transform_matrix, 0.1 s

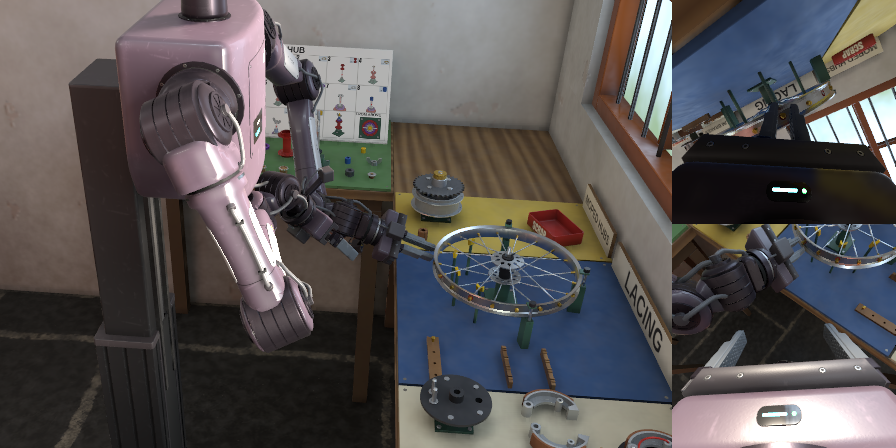R 259 158 171, 49 44 -75, 67 -74 0, 110. L 470 290 79, 94 2 -35, 18 84 51, 15. Base. Camera 314 -1125 952, -3 87 -50, 100 6 4
right matrix: 0.562 0.668 0.487 0.259 0.504 -0.744 0.440 0.158 0.656 -0.001 -0.754 0.171; gripper: 0.110
left matrix: -0.302 0.178 0.937 0.470 0.544 0.839 0.016 0.290 -0.783 0.514 -0.350 0.079; gripper: 0.015
base: 0.000 0.000 0.000

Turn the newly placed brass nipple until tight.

right matrix: 0.562 0.669 0.487 0.259 0.504 -0.744 0.440 0.158 0.656 -0.001 -0.754 0.171
left matrix: -0.351 0.210 0.913 0.462 0.537 0.844 0.012 0.291 -0.767 0.494 -0.409 0.087
